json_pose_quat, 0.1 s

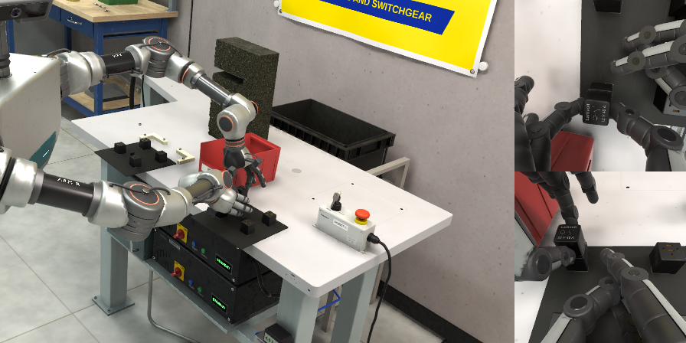R 608 327 42, 51 67 -53, 80 -60 2, 0, tips 0 25 136, 23 9 155, 0 33 156, -23 9 155. L 607 385 61, 20 0 -98, -67 -73 -14, 21, tips 0 17 144, 23 -78 145, 0 -22 148, -23 -79 145. Base. Camera 631 -1261 921, 1 90 -43, 99 4 12
{"right": {"position": [0.608, 0.327, 0.042], "rotation": [0.211, -0.780, -0.396, -0.436], "gripper": 0.000, "thumb": [0.000, 0.025, 0.136], "index": [0.023, 0.009, 0.155], "middle": [0.000, 0.033, 0.156], "ring": [-0.023, 0.009, 0.155]}, "left": {"position": [0.607, 0.385, 0.061], "rotation": [0.037, -0.926, 0.364, -0.093], "gripper": 0.021, "thumb": [0.000, 0.017, 0.144], "index": [0.023, -0.078, 0.145], "middle": [0.000, -0.022, 0.148], "ring": [-0.023, -0.079, 0.145]}, "base": [0.000, 0.000, 0.000]}

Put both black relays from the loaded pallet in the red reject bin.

{"right": {"position": [0.610, 0.327, 0.026], "rotation": [0.212, -0.787, -0.393, -0.426], "thumb": [0.000, 0.032, 0.130], "middle": [0.000, 0.019, 0.155], "ring": [-0.023, 0.014, 0.156]}, "left": {"position": [0.613, 0.389, 0.066], "rotation": [-0.040, -0.930, 0.359, -0.066], "gripper": 0.006, "thumb": [0.000, -0.010, 0.129], "index": [0.023, -0.077, 0.145], "middle": [0.000, 0.021, 0.122]}}
